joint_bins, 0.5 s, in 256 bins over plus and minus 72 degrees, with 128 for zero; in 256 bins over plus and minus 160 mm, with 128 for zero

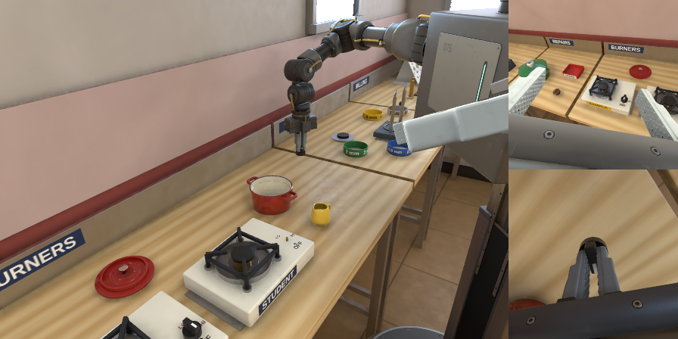R joints 95 71 -119 111 -67 -7 16, 396 -488 942, 0 0 -100, -93 -38 0, 11. L joints 64 117 -40 142 -30 -6 -80, 412 446 1357, 93 -20 -31, -30 -89 -34, 110. Torso joints 837. Camera 536 711 1464, 3 -89 -45, -100 -1 -6

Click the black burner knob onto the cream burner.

130 101 133 144 124 127 157 0 128 128 128 128 128 128 128 255 127
